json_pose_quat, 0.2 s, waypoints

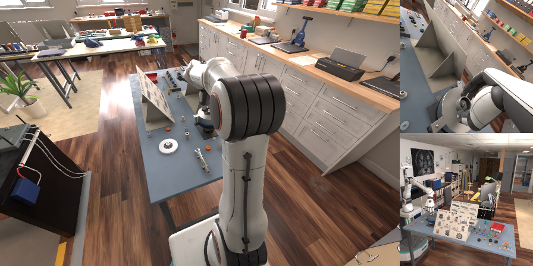R 662 -193 170, 0 -1 -100, 51 -86 1, 38, tips 21 35 176, 34 93 178, 9 95 177, -14 57 87, -30 57 79. Base. Head -22 45. Camera 17 125 689, 66 -27 -71, -37 -93 0
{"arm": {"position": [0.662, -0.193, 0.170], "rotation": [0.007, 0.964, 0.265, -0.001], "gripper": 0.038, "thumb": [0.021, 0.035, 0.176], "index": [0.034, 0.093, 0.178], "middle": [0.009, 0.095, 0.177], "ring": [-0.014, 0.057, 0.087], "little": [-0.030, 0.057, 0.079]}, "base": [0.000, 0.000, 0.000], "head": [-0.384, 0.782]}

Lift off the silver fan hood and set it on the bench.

{"arm": {"position": [0.663, -0.193, 0.177], "rotation": [0.005, 0.965, 0.260, 0.000], "gripper": 0.023, "thumb": [0.022, 0.052, 0.173], "index": [0.033, 0.084, 0.176], "middle": [0.009, 0.087, 0.175], "ring": [-0.015, 0.058, 0.082], "little": [-0.030, 0.058, 0.076]}}
